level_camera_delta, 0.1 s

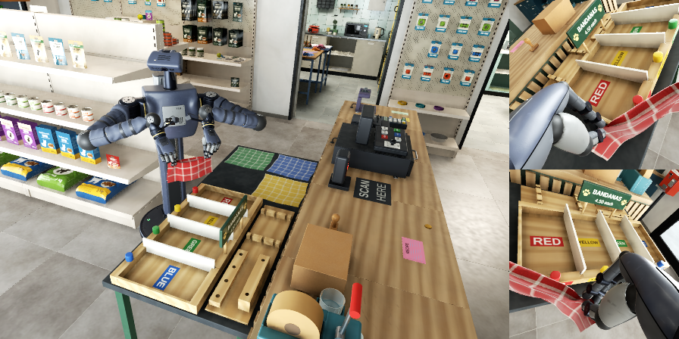R -340 741 1354, 16 98 10, 54 0 -84, 0, tips 15 29 123, 23 43 123, 5 43 123, -10 43 56, -22 42 51. L -199 743 1453, -15 98 -10, -54 0 84, 0, tips 15 -33 124, 22 -47 125, 8 -47 124, -10 -43 56, -22 -41 51. Base. Camera 929, 3 49 87, 100 -5 0

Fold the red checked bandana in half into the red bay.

R500500500t500503499i500499500m500499500r500500500l501499501 L500501500500500500501t502480493i498511496m498508495r500500500l500500500 B500500500
